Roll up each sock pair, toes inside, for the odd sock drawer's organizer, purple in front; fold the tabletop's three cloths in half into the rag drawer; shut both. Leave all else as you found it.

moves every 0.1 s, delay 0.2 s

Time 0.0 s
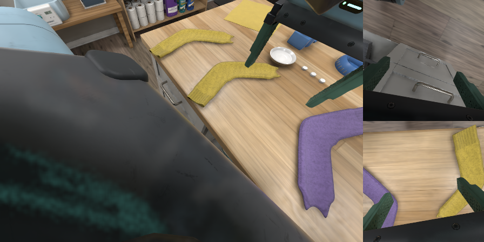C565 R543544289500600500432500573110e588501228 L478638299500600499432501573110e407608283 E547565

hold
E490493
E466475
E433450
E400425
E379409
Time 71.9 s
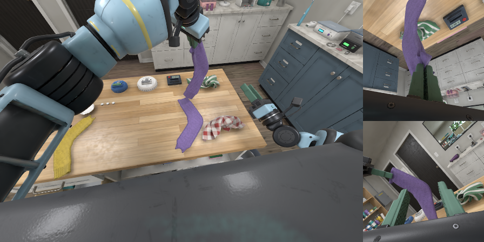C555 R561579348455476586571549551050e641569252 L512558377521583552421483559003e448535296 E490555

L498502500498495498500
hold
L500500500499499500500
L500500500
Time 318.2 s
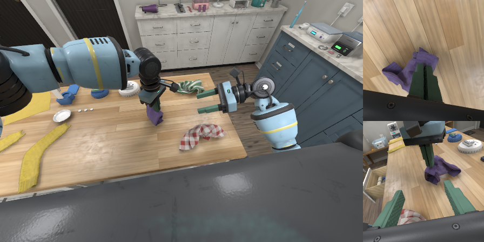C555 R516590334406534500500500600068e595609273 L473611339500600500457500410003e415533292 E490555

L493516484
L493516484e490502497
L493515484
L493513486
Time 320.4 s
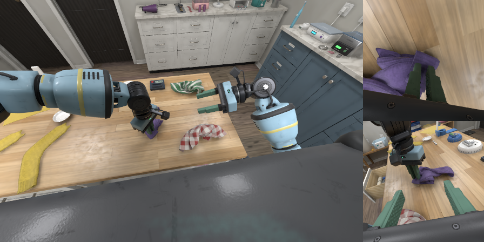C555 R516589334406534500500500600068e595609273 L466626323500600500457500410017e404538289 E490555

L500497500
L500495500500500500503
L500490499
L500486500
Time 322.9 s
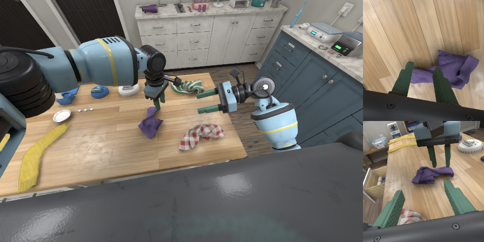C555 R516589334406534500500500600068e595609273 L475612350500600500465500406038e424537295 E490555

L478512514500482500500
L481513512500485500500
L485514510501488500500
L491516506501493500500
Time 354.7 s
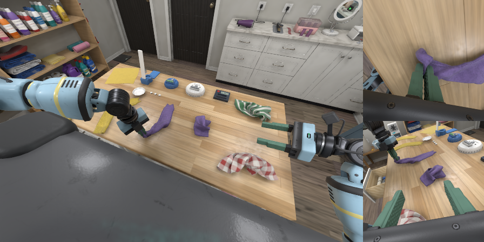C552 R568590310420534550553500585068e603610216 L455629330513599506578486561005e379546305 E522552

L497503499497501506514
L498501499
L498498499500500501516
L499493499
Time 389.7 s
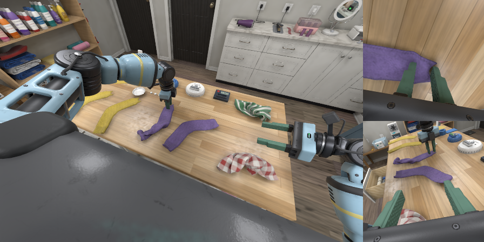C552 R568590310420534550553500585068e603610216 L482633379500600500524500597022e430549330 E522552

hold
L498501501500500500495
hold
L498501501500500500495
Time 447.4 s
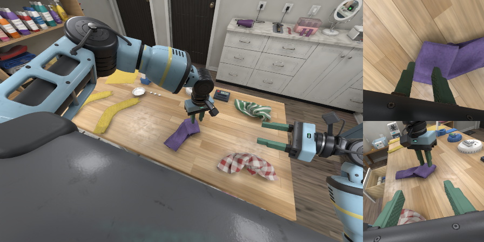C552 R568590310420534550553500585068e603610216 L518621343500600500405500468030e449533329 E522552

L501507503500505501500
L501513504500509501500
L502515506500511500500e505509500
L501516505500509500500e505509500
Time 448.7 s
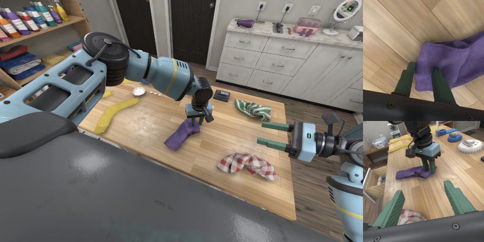C552 R568590310420534550553500585068e603610216 L519631346499600500401499484030e453540330 E522552

hold
L501504498500500499492
hold
L501504498500500499495
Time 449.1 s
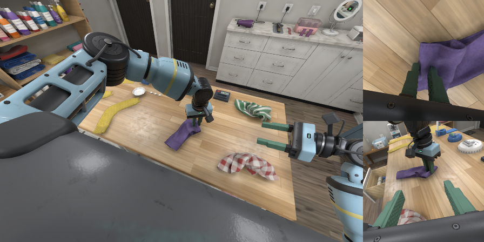C552 R568590310420534550553500585068e603610216 L519631345499600500401499485010e453540330 E522552

L501504497
hold
hold
hold
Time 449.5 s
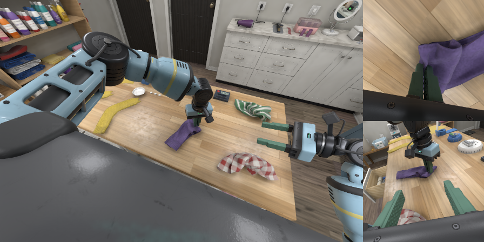C552 R568590310420534550553500585068e603610216 L519631345500600500401500485004e453540330 E522552

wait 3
L499501498500499499500
L499498498500498498500
L498493498500498497500
L498488498500498496500
L497485499501497496500
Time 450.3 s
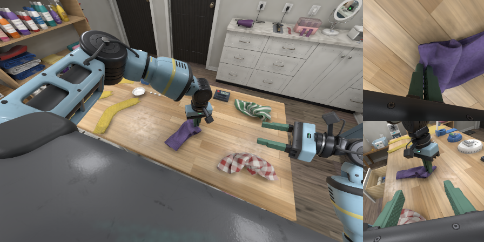C552 R568590310420534550553500585068e603610216 L519631344502600501401502483004e450538330 E522552

L496486498501496496500
L496487496501495494500
L494488495501493493500e481487499
L493489495501493493500e482488499
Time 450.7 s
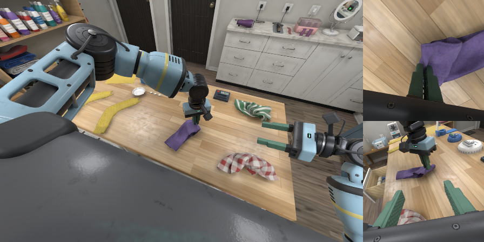C552 R568590310420534550553500585068e603610216 L517625343508600502403508478004e443534330 E522552

L493490494502492494500e481490499
L492493493502491494500
L492491493503491493500
L491494493503490493500
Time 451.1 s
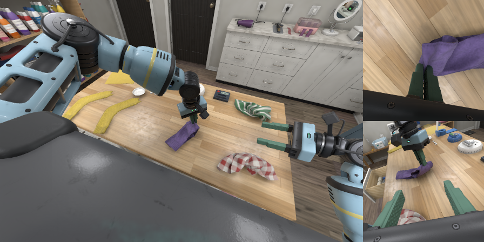C552 R568590310420534550553500585068e603610216 L514620341517598506407518468004e435530329 E522552

L490497492503489494500
L490496492503489494500
L491496491503489494500e481505498
L490497491503489494500e479511498
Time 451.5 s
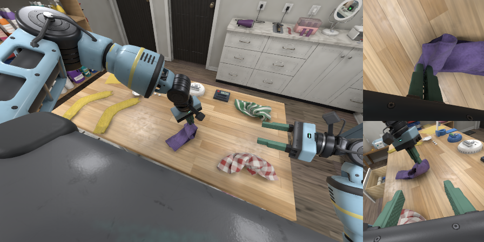C552 R568590310420534550553500585068e603610216 L511618338524596513414528456004e429528329 E522552

L489499492504489494500e480513497
L490500493505489494500e481516497
L491503492505489494500e482522498
L490505492505489494500e483527497
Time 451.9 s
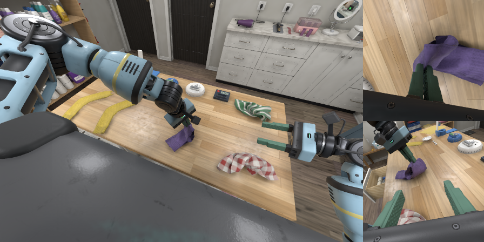C552 R568590310420534550553500585068e603610216 L506616334530592524427539444004e418534328 E522552

L490503492506489494500e483528496
L491503492506490494500e486528495
L491507492505490495500e487534494
L491507493505490495500e486543490
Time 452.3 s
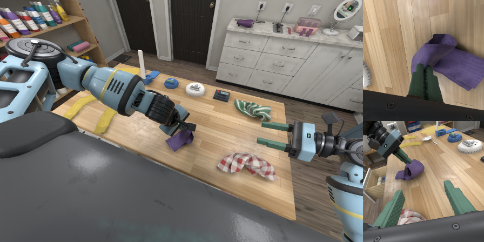C552 R568590310420534550553500585068e603610216 L502618330533587537441550437004e411546326 E522552

L492508494505491496500e487550486
L491510494505491497500e489551483
L492510494505491497500e491546481
L492511494505491497500e494542480
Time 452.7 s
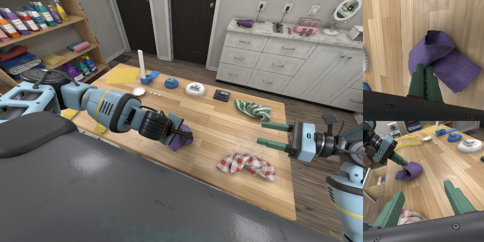C552 R568590310420534550553500585068e603610216 L498621327533582547453558433004e406565320 E522552

L493510494504492498500e496535482
L494509495503494499500e498526485
L496506497502496499500e498517489
L498504498
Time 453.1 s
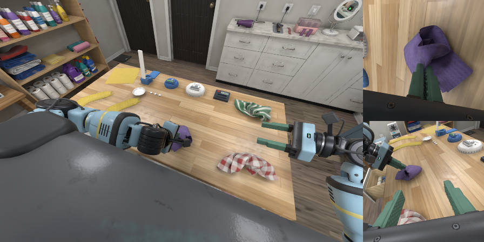C552 R568590310420534550553500585068e603610216 L495625325530578555463563431004e404578314 E522552

L499502499500499500500
L500500500
hold
hold
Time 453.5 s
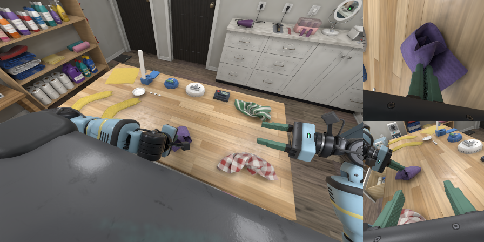C552 R568590310420534550553500585068e603610216 L494626324528577558466564431004e404583311 E522552

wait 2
L500500500500500500510e499505496
L500499500500500500508e499508494
L500500499500500500506e499507495
L500499499e499505496
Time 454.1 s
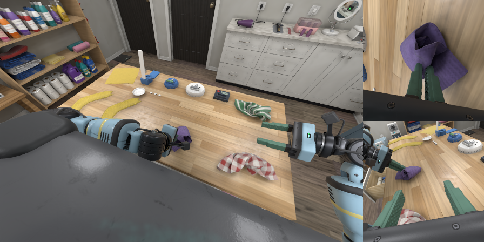C552 R568590310420534550553500585068e603610216 L494626324528577558466564431014e403584310 E522552

L499497498499500500504e499505497
L498496497497500502500e500504498
L497495495495500503503e502503499
L498491495493500503500e504502500
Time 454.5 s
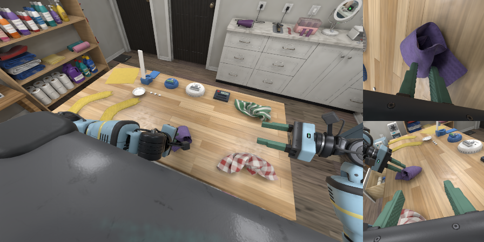C552 R568590310420534550553500585068e603610216 L494625323528578557466563430021e403586308 E522552

L498490496491500504505e506504500
L500488498490500505500e509501504
L500488500489500505505
L501486502489500506500
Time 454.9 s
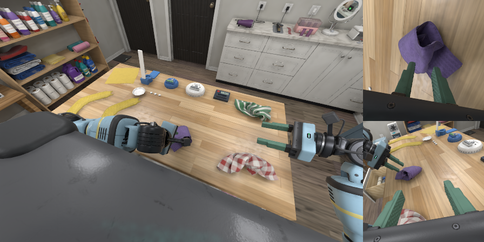C552 R568590310420534550553500585068e603610216 L493621322523585547463553424029e406587309 E522552

L502486503488500506500
L503489504488500506500
L503493506489500505500
L504497509490500505500
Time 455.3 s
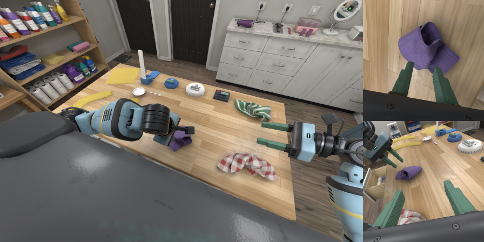C552 R568591310420534550553500585068e603610216 L493616322516594532459535416034e412584314 E522552

L505500512490500505503
L507503513490500505500
L507504513490500505500
L506504512491500504500
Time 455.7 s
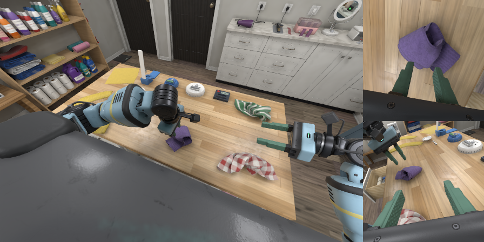C552 R568591310420534550553500585068e603610216 L495615327508598517457518412037e418583317 E522552

L505502512492500504500e512491509
L504502509493500503500e509487509
L503501506495500502500e505489507
L502500503498500501500e503494503
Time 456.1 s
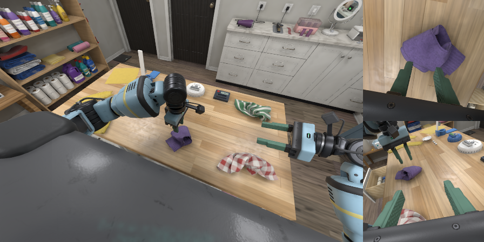C552 R568590310420534550553500585068e603610216 L498616331502600504456505410037e422581319 E522552

Le501498501
hold
hold
L501501500500502500500
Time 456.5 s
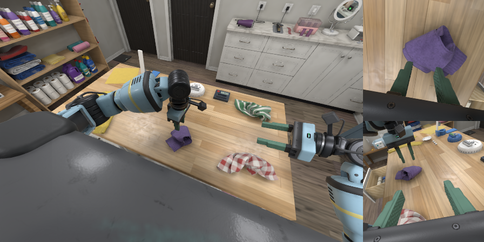C552 R568590310420534550553500585068e603610216 L499617333500600500456500410037e424578321 E522552

L501502500500505500500
L503502500500510500500
L504503500500514500500
L504503500500516500500
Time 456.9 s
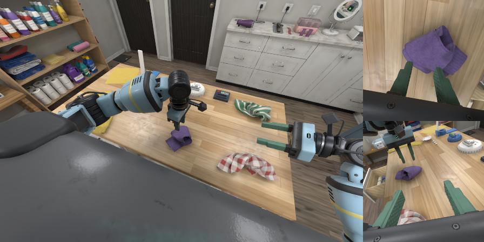C552 R568591310420534550553500585068e603610216 L499617333500600500453500412037e424578321 E522552

L504504499500517500500
L505504499500517500500
L505504500500517500500
L505504500500517500500
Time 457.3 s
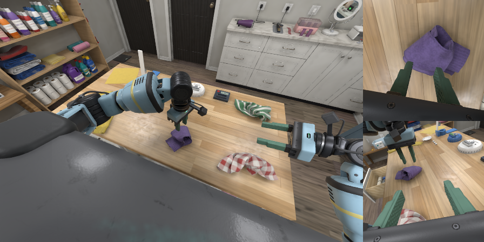C552 R568591310420534550553500585068e603610216 L501619333500600500431500427037e426578322 E522552

L505504499500517500500
L505503500500517500500
L504503500500517500500
L504504499500518500500
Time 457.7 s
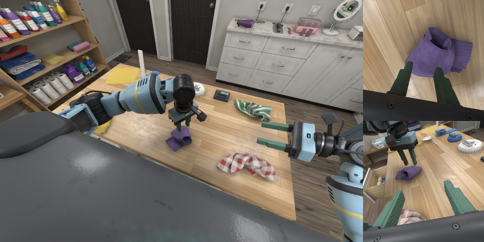C552 R568591310420534550553500585068e603610216 L503620332500600500417500445037e427577322 E522552

L505504499500517500500
L505504500500515500500
L503506500500513500500e502497502
L502508500500509500500
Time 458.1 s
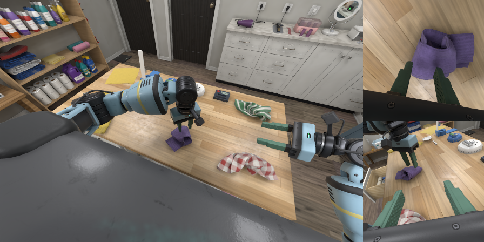C552 R568591310420534550553500585068e603610216 L505622332500600500405500468037e429577323 E522552

L501508500500505500500
L500509499
L500510500
L500511501
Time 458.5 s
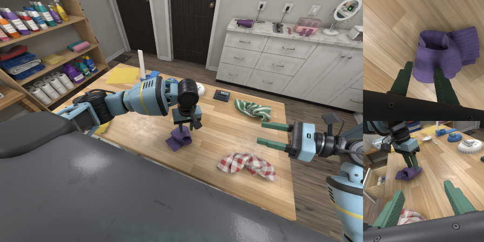C552 R568590310420534550553500585068e603610216 L506625332500600500402500482037e429577322 E522552

L500511500
L500511500
L500509500
L500507500
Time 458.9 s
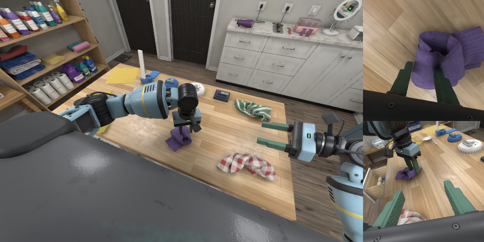C552 R568590310420534550553500585068e603610216 L506630332500600500402500482037e429579322 E522552

L500507500
hold
L500506500500500500490
hold
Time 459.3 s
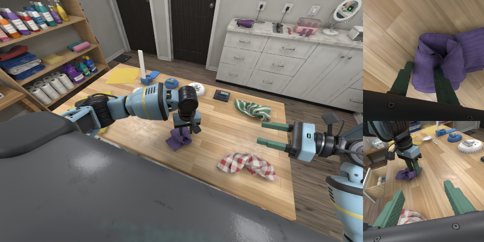C552 R568590310420534550553500585068e603610216 L506631332500600500402500482037e429579322 E522552

L500506499500500500490
L501506498500500499490
L501506498500500499490
L501506498500500499490
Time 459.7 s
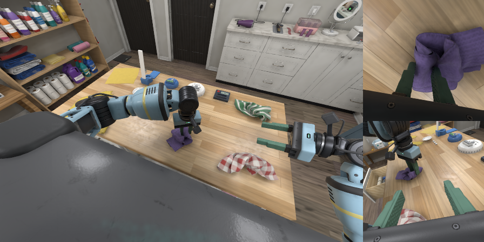C552 R568591310420534550553500585068e603610216 L506631332499600500402499482026e430579322 E522552

L501506498500500499490
L502506498500500499491
L502506498500500500494
L501506497500500500495
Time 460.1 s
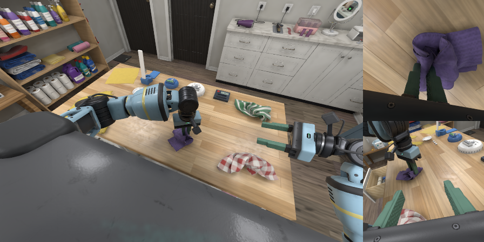C552 R568590310420534550553500585068e603610216 L506631332500600500402500482011e429579322 E522552

L501506498499500499495
L500506498499500499495
hold
hold
